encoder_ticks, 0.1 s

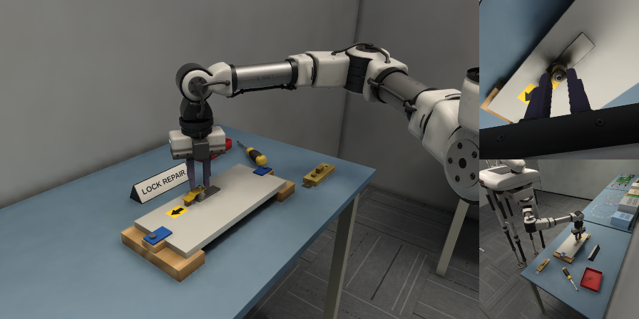R joints 35 97 -91 103 -83 87 -89, 724 140 85, 1 0 -100, -39 -92 0, 20. Torso joints 593. Base. Camera 163 506 459, 68 -59 -43, -65 -76 1
2451,3157,1014,3220,1101,3043,1030,20,593,0,0,2048

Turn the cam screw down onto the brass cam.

2452,3146,1024,3218,1093,3053,699,20,593,0,0,2048
